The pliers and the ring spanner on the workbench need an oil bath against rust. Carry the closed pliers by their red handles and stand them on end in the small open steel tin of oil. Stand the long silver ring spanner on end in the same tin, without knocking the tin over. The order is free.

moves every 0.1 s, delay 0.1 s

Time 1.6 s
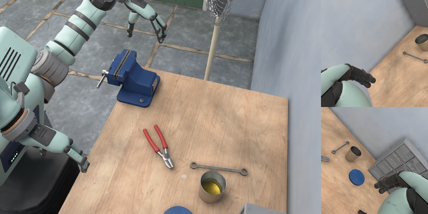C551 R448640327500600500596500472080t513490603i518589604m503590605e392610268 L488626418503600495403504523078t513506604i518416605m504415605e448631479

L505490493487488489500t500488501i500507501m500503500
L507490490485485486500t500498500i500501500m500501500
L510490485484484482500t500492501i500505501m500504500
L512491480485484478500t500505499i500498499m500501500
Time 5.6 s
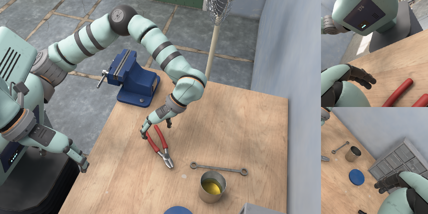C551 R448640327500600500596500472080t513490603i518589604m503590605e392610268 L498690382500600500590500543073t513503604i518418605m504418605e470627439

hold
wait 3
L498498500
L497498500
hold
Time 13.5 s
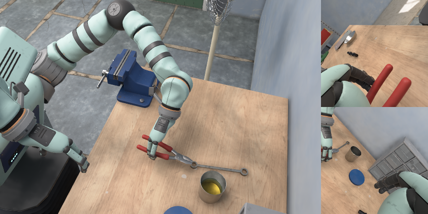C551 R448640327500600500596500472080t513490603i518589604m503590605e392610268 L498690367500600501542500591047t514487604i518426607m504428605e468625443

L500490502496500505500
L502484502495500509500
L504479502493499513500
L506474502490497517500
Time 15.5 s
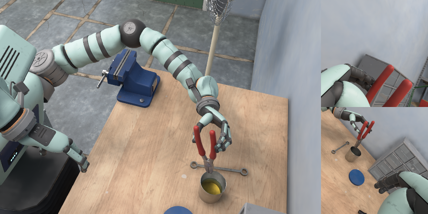C551 R448640327500600500596500472080t513490603i518589604m503590605e392609268 L529651346451507413417526549047t512487604i518427606m504428605e476640441

L512500485502488513500
L507500489502491509500t503470492i499513500
L503500493501494506500
hold
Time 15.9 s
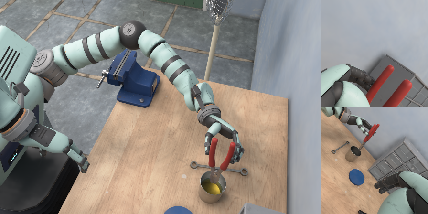C551 R448640327500600500596500472080t513490603i518589604m503590605e392609268 L536652339467500405406506533047t512487604i518427606m504428605e476639438

hold
L498498500
hold
hold
hold
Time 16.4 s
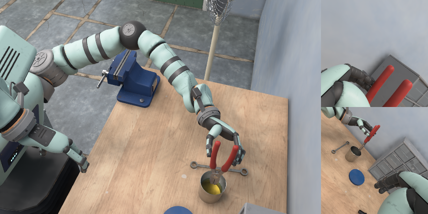C551 R448640327500600500596500472080t513490603i518589604m503590605e392609268 L536652338470500405405504530047t512487604i517427607m504428605e476639437

L498497500
hold
Lt504470492m500516497
hold
hold
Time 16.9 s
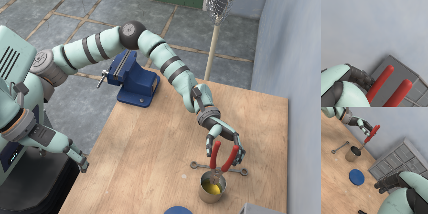C551 R448640327500600500596500472080t513490603i518589604m503590605e392609268 L536652338470500405405504530047t513487604i517427607m503428605e476639437

L498500500502500500500
L498503500504500499500
L499508499506500498500
L499513498507500497500
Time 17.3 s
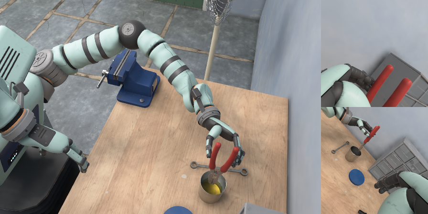C551 R448640327500600500596500472080t513490603i518589604m503590605e392609268 L536654338469504405405503531047t514487604i517426607m503428605e476638437

L498517497508500497500
L497521495509500497500
L497522493509500497500
L497521493508500498500
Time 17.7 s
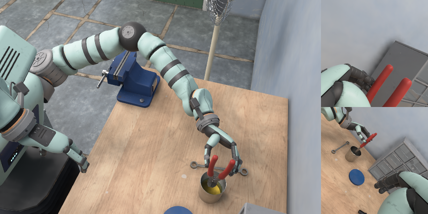C551 R448640327500600500596500472080t513490603i518589604m503590605e392609268 L536663335470518406405503531047t514487604i517426607m503428605e476638434

L496518493507500498500
L496515493507500498500
L497511495506500499500
L497507496504500499500t501471492
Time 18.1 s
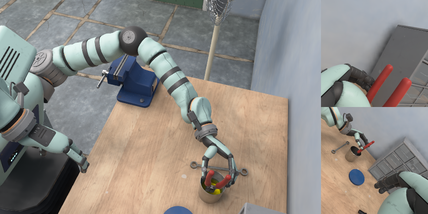C551 R448640327500600500596500472080t513490603i518589604m503590605e392609268 L535672332470529409405502532047t514487604i517426607m503428605e477639430

L498504498502499499500
L498502500
L498499500501500500500
hold
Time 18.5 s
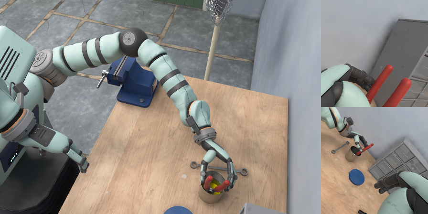C551 R448640327500600500596500472080t513490603i518589604m503590605e392609268 L535675331471532410405502531047t514487604i517426607m503428605e477639429

hold
hold
L499499501t500477495i500510500m501512498
Lt500492499i500503500m500504500
L498498501t500501500i500499500m500499500
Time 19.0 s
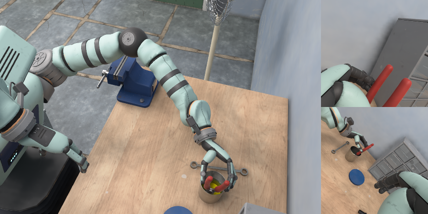C551 R448640327500600500596500472080t513490603i518589604m503590605e392609268 L535675331471532410405502531048t514487604i517426607m503428605e477639428

Lt501501500i500498500
Lt501501500m500498500
Lt501501500i500498501m500498500
Lt501506500i500494500m500494500
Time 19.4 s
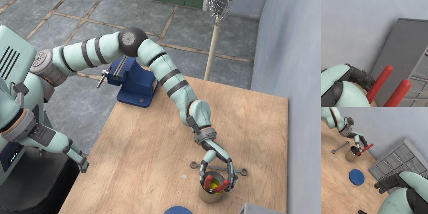C551 R448640327500600500596500472080t513490603i518589604m503590605e392609268 L535675331471532410405502531052t513490605i517424607m503426605e477639429

Lt500515499i501491498m500491500
Lt500512500i501491498m501494500
Lt499507500m501498500
Li500496499m500501500
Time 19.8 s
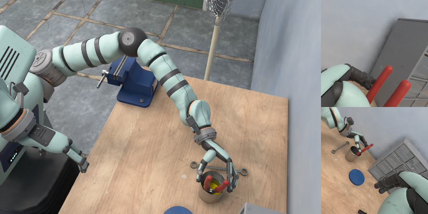C551 R448640327500600500596500472080t513490603i518589604m503590605e392609268 L535675331471532410405502531071t513501604i517417606m503418605e477639429

L500498504i500499500
L501496509i500501500m500501500
L503495514i500503500
L504495517i500503500
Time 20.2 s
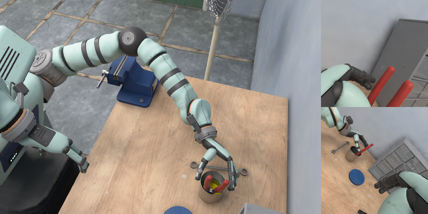C551 R448640327500600500596500472080t513490603i518589604m503590605e392609268 L536674333471532410405502531073t513503605i518415605m503419605e477638430

L503496515i500503500
L502496511i500502500
L501497506
L499498502
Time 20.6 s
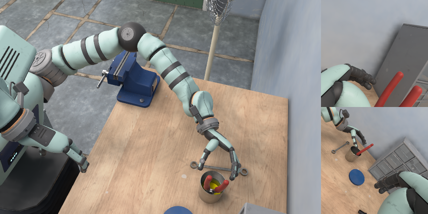C551 R448640327500600500596500472080t513490603i518589604m503590605e392609268 L538673339471532410405502531071t513503605i517419606m503419605e476637433

hold
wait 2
Li500499500m500505499
Lt500503500i498496500m500523493
Lt500506499i496493499m501540475
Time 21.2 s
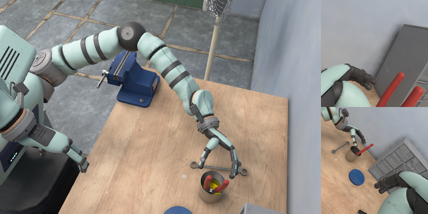C551 R448640327500600500596500472080t513490603i518589604m503590605e392609268 L538673340471532410405502531070t513503605i517419606m503422605e476637433

Lt500507499i496494498m502537462
Lt500505499
hold
Lm500502494
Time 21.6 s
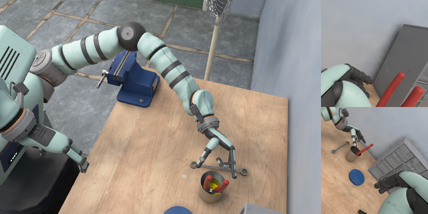C551 R448640327500600500596500472080t513490603i518589604m503590605e392609268 L538673340471532410405502531059t513510603i513414605m505463568e476637433

Lm500500495
L499499501500500499500t500498500i499502500
L499500505501500497500t500493501i499508496m500500498
L499502510504501495500t500490498i499511491
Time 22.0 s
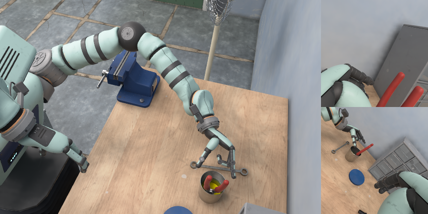C551 R448640327500600500596500472080t513490603i518589604m503590605e392609268 L538673340471533410405503531056t513509604i513417606m505463562e476637433

L500505515507503492500t500487493i500509489
L500506518509505489500t500487487i501508488
L500508521511508485500t500490488i501509493
L500510523513512482500t500490492i501510496e501505506
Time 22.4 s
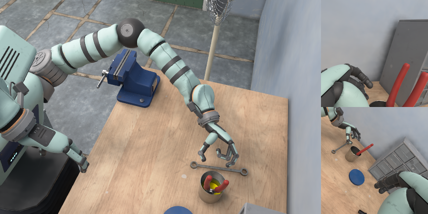C551 R448640327500600500596500472080t513490603i518589604m503590605e392609268 L538677347472547416408512538033t513493596i513431594m505464562e475636436

L501512523515515480500t501491497i501506499e504509503
L501512521516517479500t501494499i501505500e505509499
L500510517516520480500e504508494
L498509513515523480500e506509487
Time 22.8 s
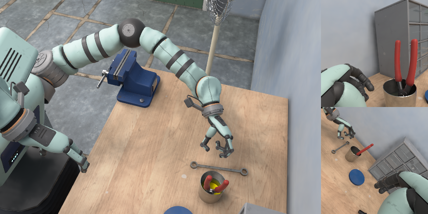C551 R448640327500600500596500472080t513490603i518589604m503590605e392610268 L539683357473573437427527563020t514484591i514439591m505464562e476638439

Re502501499 L497508508515524481500t500499500e507512482
L498508504516524482500
L498508501516525483500t500499500
L496507499515525484500t500501500i500501500
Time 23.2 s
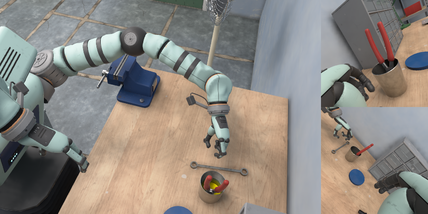C551 R448640327500600500596500472080t513490603i518589604m503590605e392610268 L539688361479592467464524590018t514482591i514441591m505464562e478641432

L495505499514523485500t500499500i499500500
L495504499512521487500
L496503498510517490500i500499500
L496503498508513492500t500499500
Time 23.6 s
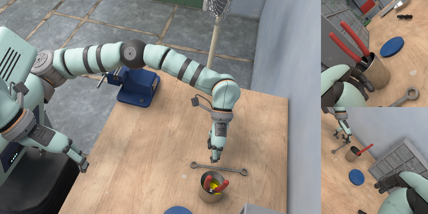C551 R448640327500600500596500472080t513490603i518589604m503590605e392609268 L538692362492599491501509600017t514482591i514441591m505464562e479644420

L496502499506510494500
L497501500504506496500
L497500501502503498500
hold
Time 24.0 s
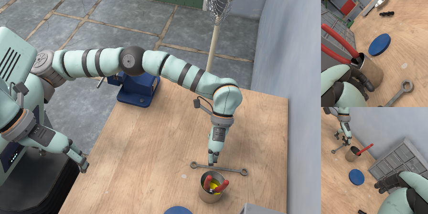C551 R448640327500600500596500472080t513490603i518589604m503590605e392610268 L538693361499600500514500599017t514481591i514440591m505464562e479645415

hold
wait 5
L498503500
L499507498500499499500
L500512496
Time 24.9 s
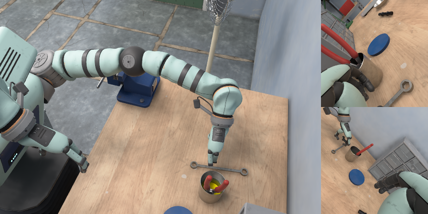C551 R448640327500600500596500472080t513490603i518589604m503590605e392610268 L538694361499600500514500599017t514481591i514440591m505464562e479646414

L500516495
L500518496500499500500
L499518497
L498514499500499499500
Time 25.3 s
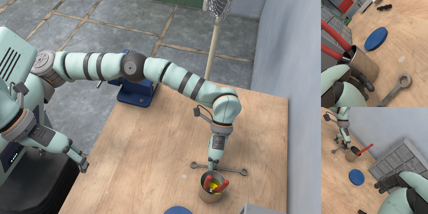C551 R448640327500600500596500472080t513490603i518589604m503590605e392610268 L540701359500600500513500599017t514481591i514440591m505464562e480651412

L498510500
L498506501
L497503501
hold
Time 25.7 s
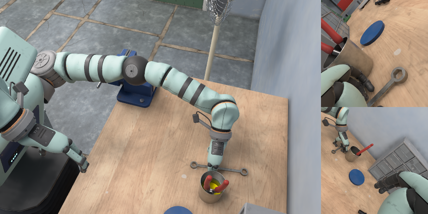C551 R448640327500600500596500472080t513490603i518589604m503590605e392609268 L540706358500600500512500599016t514481591i514440591m505464562e480653412

hold
Lt501497500i500502501
Lt501495500i500504501
hold
Li500504501
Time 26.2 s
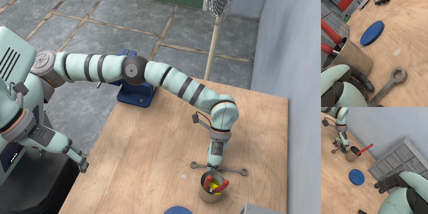C551 R448640327500600500596500472080t513490603i518589604m503590605e392610268 L540706358500600500512500599014t514479590i514442591m505464562e480653412

Li500504501
Lt500499500i500504501
Lt500498500i500504501
Lt500497500i500504501
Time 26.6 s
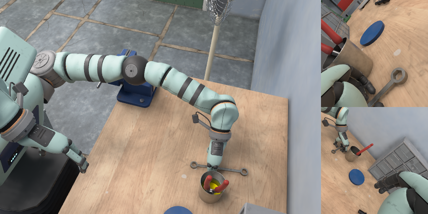C551 R448640327500600500596500472080t513490603i518589604m503590605e392610268 L540706358500600500512500599008t514476590i515446591m505464562e480653412

Lt500497500i500504501
Lt500497500i500504501
Li500504501
Lt500498500i500504501
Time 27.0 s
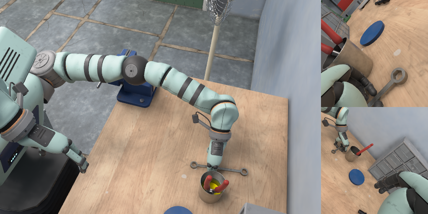C551 R448640327500600500596500472080t513490603i518589604m503590605e392610268 L539706358500600500512500599003t514473590i515450591m505464562e480653412

Lt500497500i500504500
Lt500499500i500500501
Lt501495497i501505497m500500499
Lt502488493i503511493m500500497
Lt502484490i503515489
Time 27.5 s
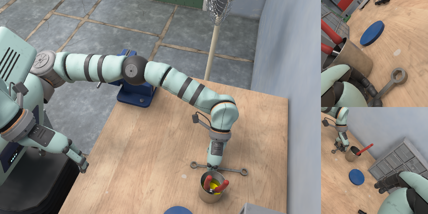C551 R448640327500600500596500472080t513490603i518589604m503590605e392610268 L540706358500600500512500599000t515470590i516453591m505464562e480653412

L498499502i503514491m500500497
L498497502t502485492i503514492m500500497
L498493502
L498488502m500500497
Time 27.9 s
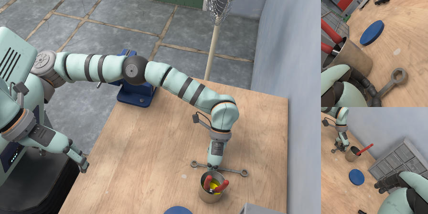C551 R448640327500600500596500472080t513490603i518589604m503590605e392610268 L540706358500600500512500599000t515469589i516455590m505464558e480653412

L497484501i503515490
L496480501
L497479501m500500498
L497481501
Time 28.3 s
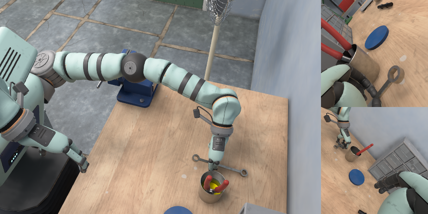C551 R448640327500600500596500472080t513490603i518589604m503590605e392609268 L540699358500600500512500599000t514469589i516455591m505464556e479650412

L497485501
L497490501m500499498
L497494501
hold
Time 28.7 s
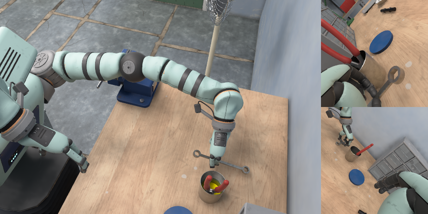C551 R448640327500600500596500472080t513490603i518589604m503590605e392610268 L540694358500600500512499599000t514469589i516455591m505463553e479648411

L497499501
hold
hold
hold
L494495501498499502500
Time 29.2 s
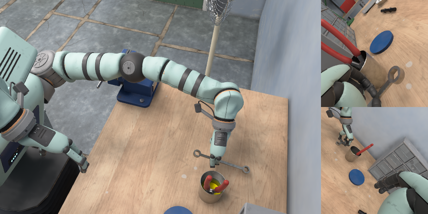C551 R448640327500600500596500472080t513490603i518589604m503590605e392610268 L540694358500600500512499599000t514469589i516455591m505463553e479649411

L490490501496497504500
L487484502494495507500
L484479502492493511500
L482474500490491515500
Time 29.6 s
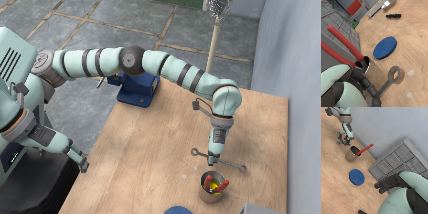C551 R448640327500600500596500472080t513490603i518589604m503590605e392609268 L537690358494600495508506600000t514469589i516455591m505463553e478644416

L481470499488489518500
L481467498487486521500
L482465497486484523500
L485466496485484524500
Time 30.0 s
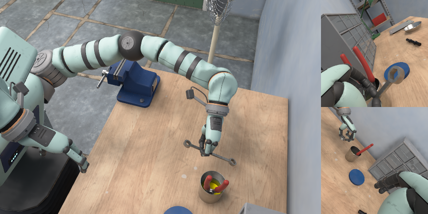C551 R448640327500600500596500472080t513490603i518589604m503590605e392610268 L529678357471592475486522597000t514469589i516455591m505463553e477638426

L490468495485484524500
L496473493486484524500
L500476491487484525500
L503479489488484525500
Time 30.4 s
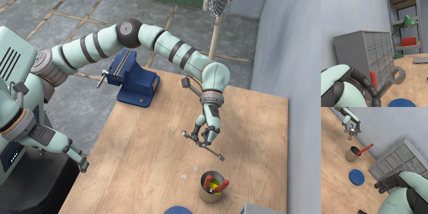C551 R448640327500600500596500472080t513490603i518589604m503590605e392610268 L524664353451568446453531583000t514469589i516455591m505463553e475636436

L506483488488484525500
L510487487488484525500
L513490486489484525500
L514493486490485523500
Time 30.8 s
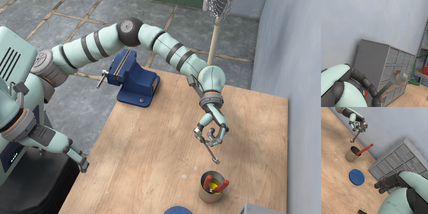C551 R448640327500600500596500472080t513490603i518589604m503590605e392610268 L527655347446535423425520562000t514469589i516455591m505463553e475637439

L513495486491487520500
L512497489493489517500
L510498491495491513500
L506498493496494509500t504485492i503515489
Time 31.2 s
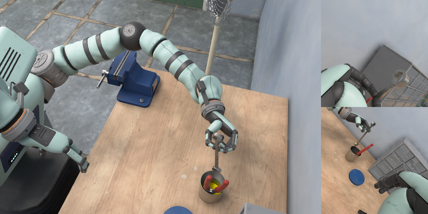C551 R448640327500600500596500472080t513490603i518589604m503590605e392610268 L535653341456508411410501544000t514469589i516455591m505463553e477640437

L504499496497496506500
L502499498499497503500
hold
hold
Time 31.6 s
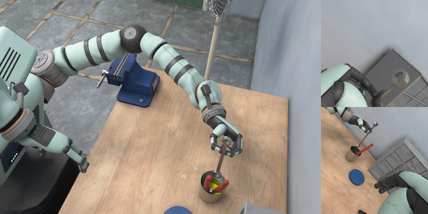C551 R448640327500600500596500472080t513490603i518589604m503590605e392610268 L538653338462499408408493538000t514469589i516455591m505463553e477641436

hold
hold
hold
L499497500
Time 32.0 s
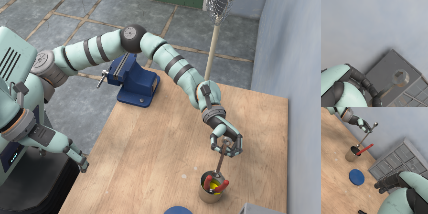C551 R448640327500600500596500472080t513490603i518589604m503590605e392610268 L537653338462500407408493538000t514469589i516455591m505463553e477641436

hold
hold
hold
L499501500
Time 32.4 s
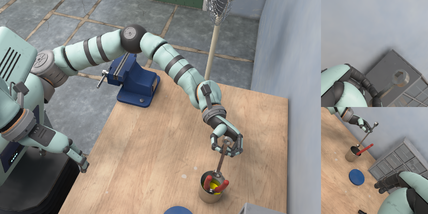C551 R448640327500600500596500472080t513490603i518589604m503590605e392610268 L538652338462500407408493538000t514469589i516455591m505463553e477641435

L499505499501500500500
L498510499503500500500
L498515498504500500500
L497519497506500499500
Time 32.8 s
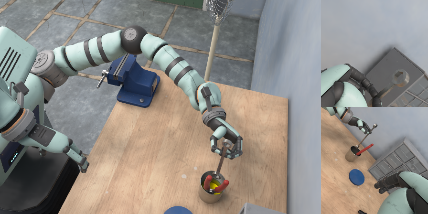C551 R448640327500600500596500472080t513490603i518589604m503590605e392610268 L538655338462502407408492538000t514469589i516455591m505463553e478642435

L497522496508500498500
L497523495509500497500
L496522495510500496500
L496519495510500495500
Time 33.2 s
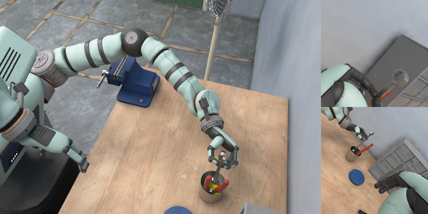C551 R448640327500600500596500472080t513490603i518589604m503590605e392610268 L537666336462513408407490537000t515469589i516455591m505463553e478643433

L496515496509500496500
L497511497507500497500
L497508498505500498500
L498505499503500498500
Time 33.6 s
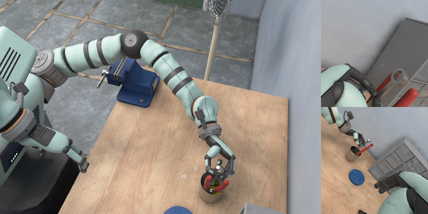C551 R448640327500600500596500472080t513490603i518589604m503590605e392609268 L536674334463527411407491535000t515469589i516455591m505463553e478642430

L498502499502500499500
L498500500
hold
hold
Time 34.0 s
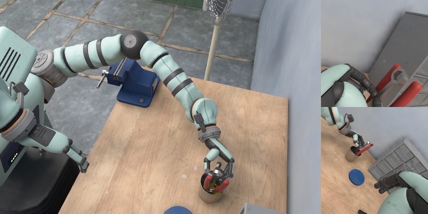C551 R448640327500600500596500472080t513490603i518589604m503590605e392610268 L536676333464530412407491535000t515469589i516455591m505463553e478642429

Lt503489495i502512492
Lt501496499i501504498
Lt500501500i500499500
hold
